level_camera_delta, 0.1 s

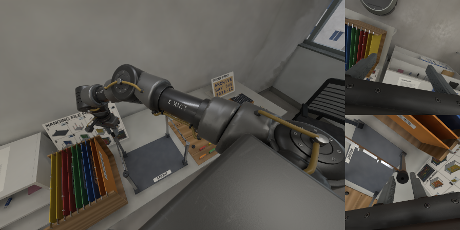R -324 595 424, 0 100 0, -97 0 22, 33. L -569 338 -70, 0 100 0, -79 0 -62, 110. Base. Head -38 47. Camera 873, 0 73 68, 100 0 0

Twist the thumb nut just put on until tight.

R500500500500556500481 L500500500
